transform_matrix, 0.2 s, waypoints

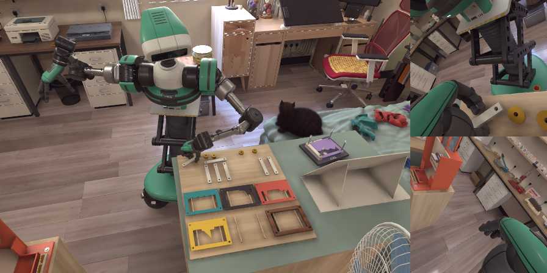R 327 -449 309, 0 0 -100, 76 -65 0, 96, tips 15 -12 123, 21 106 124, 4 106 125, -13 107 122, -28 104 102. L 391 157 24, 0 0 -100, 69 72 0, 25, tips 15 -27 124, 24 -67 125, 6 -66 126, -10 -40 66, -22 -39 59. Base. Camera 1248 294 925, -75 -7 -66, -9 100 0
right matrix: 0.650 0.760 0.000 0.327 0.760 -0.650 0.003 -0.449 0.002 -0.002 -1.000 0.309; gripper: 0.096; thumb: 0.015 -0.012 0.123; index: 0.021 0.106 0.124; middle: 0.004 0.106 0.125; ring: -0.013 0.107 0.122; little: -0.028 0.104 0.102
left matrix: -0.722 0.692 0.002 0.391 0.692 0.722 -0.004 0.157 -0.004 -0.001 -1.000 0.024; gripper: 0.025; thumb: 0.015 -0.027 0.124; index: 0.024 -0.067 0.125; middle: 0.006 -0.066 0.126; ring: -0.010 -0.040 0.066; little: -0.022 -0.039 0.059
base: 0.000 0.000 0.000

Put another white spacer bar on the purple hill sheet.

left matrix: -0.722 0.692 0.002 0.391 0.692 0.722 -0.004 0.157 -0.004 -0.001 -1.000 0.022; gripper: 0.015; thumb: 0.015 -0.032 0.124; index: 0.024 -0.062 0.125; middle: 0.006 -0.060 0.126; ring: -0.010 -0.041 0.066; little: -0.021 -0.039 0.059
